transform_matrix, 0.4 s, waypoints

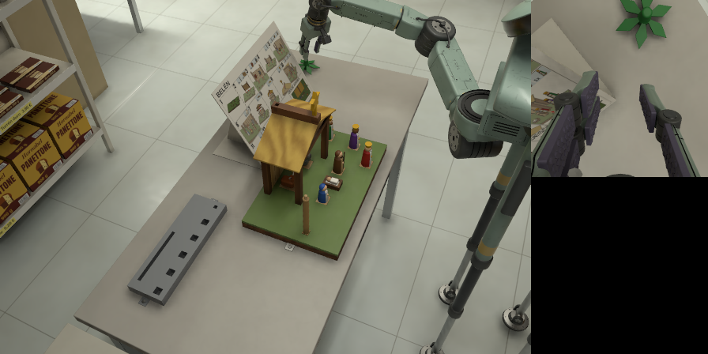R 821 -289 164, 23 -19 -95, -60 -80 2, 39. Base. Camera 238 1056 1142, 35 -57 -74, -89 -45 -7
matrix: 0.764 -0.603 0.230 0.821 -0.572 -0.797 -0.194 -0.289 0.300 0.017 -0.954 0.164; gripper: 0.039
base: 0.000 0.000 0.000

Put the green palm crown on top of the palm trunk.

matrix: 0.668 -0.705 0.238 0.880 -0.663 -0.709 -0.240 -0.389 0.337 0.003 -0.941 0.073
